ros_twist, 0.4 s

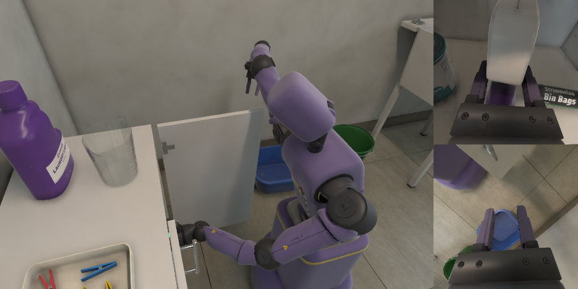R 104 -501 775, 31 38 -87, 77 -64 -1, 30. L 620 -27 593, 99 -7 -9, -7 -100 0, 42. Camera 524 456 1381, -20 -73 -66, -96 26 0

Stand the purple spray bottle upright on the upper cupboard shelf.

right_twist: {linear: {x: -0.002, y: 0.001, z: 0.000}, angular: {x: 0.01, y: -0.01, z: 0.00}}
right_gripper: {position: 0.030}
left_twist: {linear: {x: -0.025, y: 0.000, z: 0.003}, angular: {x: 0.00, y: 0.00, z: 0.00}}
left_gripper: {position: 0.042}
